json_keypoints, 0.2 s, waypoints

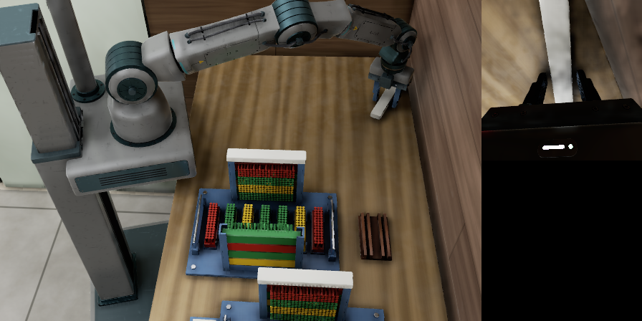R 742 91 818, -1 0 -100, 75 -66 -1, 47. Base. Camera 166 -1020 1928, 8 65 -75, 98 -18 -4
{"arm": {"points": [742.5, 90.5, 938.0, 716.3, 112.7, 818.1, 767.1, 68.4, 817.8]}, "base": [0.0, 0.0, 0.000]}

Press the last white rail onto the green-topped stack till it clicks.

{"arm": {"points": [742.5, 90.0, 937.7, 716.3, 112.1, 817.9, 767.1, 67.8, 817.5]}, "base": [0.1, 0.0, 0.000]}
